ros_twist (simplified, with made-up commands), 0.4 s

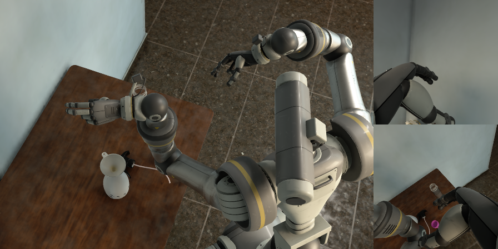R 504 81 1197, -34 79 -52, 89 9 -44, 62, tips 13 4 105, 20 79 107, 5 78 105, -9 34 55, -18 33 49. L 570 487 1210, 67 57 -47, 29 -79 -54, 71, tips 13 2 104, 20 -81 106, 5 -81 105, -8 -34 56, -17 -33 50. Camera -105 576 2242, 42 -27 -86, -44 -90 7

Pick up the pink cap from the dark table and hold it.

right_twist: {linear: {x: -0.035, y: 0.108, z: -0.035}, angular: {x: 0.06, y: -0.02, z: 0.49}}
right_gripper: {position: 0.071}
right_thumb: {thumb_x: 0.000, thumb_y: 0.000, thumb_z: 0.000}
right_index: {index_x: -0.001, index_y: -0.005, index_z: 0.000}
right_middle: {middle_x: -0.003, middle_y: 0.000, middle_z: 0.000}
right_ring: {ring_x: 0.000, ring_y: -0.002, ring_z: 0.000}
right_little: {little_x: 0.000, little_y: 0.000, little_z: 0.000}
left_twist: {linear: {x: 0.146, y: -0.144, z: -0.112}, angular: {x: 0.55, y: 0.24, z: -0.79}}
left_gripper: {position: 0.071}
left_thumb: {thumb_x: 0.000, thumb_y: 0.000, thumb_z: 0.000}
left_index: {index_x: 0.000, index_y: 0.000, index_z: 0.000}
left_middle: {middle_x: 0.000, middle_y: 0.000, middle_z: 0.000}
left_ring: {ring_x: 0.000, ring_y: 0.000, ring_z: 0.000}
left_little: {little_x: 0.000, little_y: 0.000, little_z: 0.000}
